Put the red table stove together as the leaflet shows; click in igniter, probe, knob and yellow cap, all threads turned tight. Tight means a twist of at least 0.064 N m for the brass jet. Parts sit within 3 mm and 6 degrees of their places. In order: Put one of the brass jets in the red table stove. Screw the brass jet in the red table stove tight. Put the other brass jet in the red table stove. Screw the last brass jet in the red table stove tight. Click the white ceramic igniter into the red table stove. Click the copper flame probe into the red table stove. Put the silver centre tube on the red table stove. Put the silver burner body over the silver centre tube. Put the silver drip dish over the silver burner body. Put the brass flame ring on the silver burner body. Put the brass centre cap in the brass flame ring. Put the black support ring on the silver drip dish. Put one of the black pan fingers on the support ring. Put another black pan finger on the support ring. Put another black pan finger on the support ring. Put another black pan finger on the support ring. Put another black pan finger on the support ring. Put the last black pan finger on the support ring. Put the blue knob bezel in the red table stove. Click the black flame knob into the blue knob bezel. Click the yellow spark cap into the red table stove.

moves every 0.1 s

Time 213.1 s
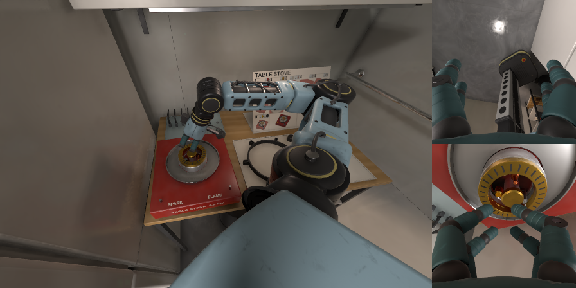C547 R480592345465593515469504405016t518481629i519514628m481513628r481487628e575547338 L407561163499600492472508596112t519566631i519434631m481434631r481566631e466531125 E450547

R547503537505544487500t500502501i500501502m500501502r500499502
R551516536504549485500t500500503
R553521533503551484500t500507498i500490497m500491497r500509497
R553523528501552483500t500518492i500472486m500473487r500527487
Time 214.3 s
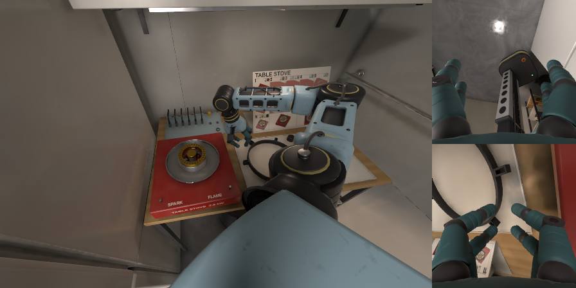C547 R531610362538592498409538517019t518483631i519518631m481518631r481482631e579547335 L407561163499600492472507596112t519566631i519434631m481434631r481566631e466531125 E450547

R540524499494525495500
R524518498496514497500
R512511499
hold
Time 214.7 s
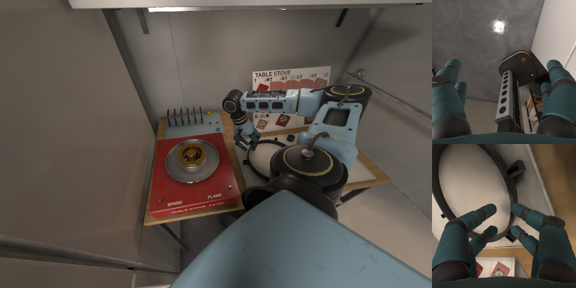C547 R541616362540590484416543534019t518483631i519518631m481518631r481482631e582547333 L407560163499600492472507596112t519566631i519434631m481434631r481566631e466531125 E450547

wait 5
R499500500
hold
hold
hold
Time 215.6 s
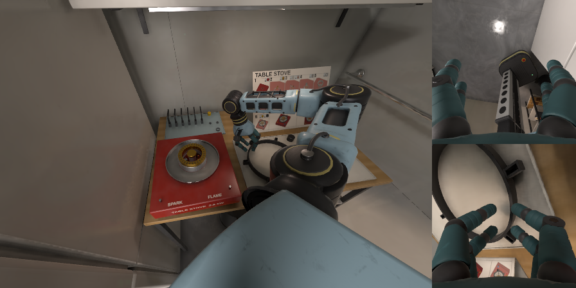C547 R541617362540590484417543534019t518483631i519518631m481518631r481482631e581547333 L407560163499600492472508596112t519566631i519434631m481434631r481566631e466531125 E450547

R499508498
R499516497
R499522497
R500522498
